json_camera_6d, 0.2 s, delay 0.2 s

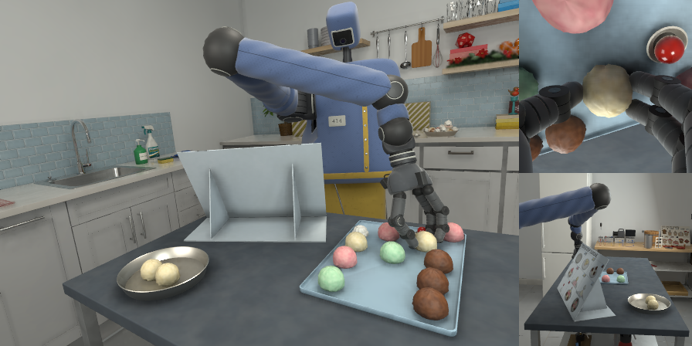R 391 152 742, 20 97 -10, 93 -16 32, 42, tips 0 -32 176, 15 32 178, -15 32 178. Camera 371, -9 -97 -20
{"arm": {"position": [0.391, 0.152, 0.742], "rotation": [-0.299, 0.159, 0.941, 0.932, -0.163, 0.324], "gripper": 0.042, "thumb": [0.000, -0.032, 0.176], "index": [0.015, 0.032, 0.178], "middle": [-0.015, 0.032, 0.178]}}

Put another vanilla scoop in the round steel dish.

{"arm": {"position": [0.373, 0.125, 0.728], "rotation": [-0.300, 0.158, 0.941, 0.932, -0.162, 0.324], "gripper": 0.027, "thumb": [0.000, -0.025, 0.174], "index": [0.015, 0.025, 0.177], "middle": [-0.015, 0.026, 0.177]}}
